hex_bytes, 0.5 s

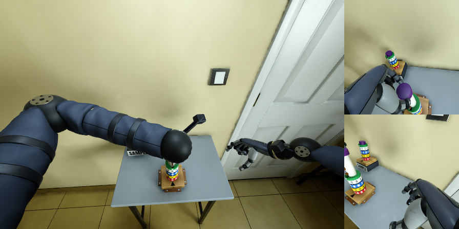R 263 495 305, -48 87 -13, -27 -1 96, 51, tips 15 2 124, 15 92 125, 6 44 75, -10 40 66, -21 39 59. L -4 422 308, 24 95 21, 66 0 -75, 22, tips 16 -21 124, 15 -70 125, 6 -45 63, -10 -42 56, -22 -42 51. Base. Camera 681, 0 64 77, 100 0 0

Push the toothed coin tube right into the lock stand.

8008008008008008007758008008008008008008008008008008008008008008007CA7FC8A380F80D7AEEF1800800800800800800800800800800800800800800800800800800
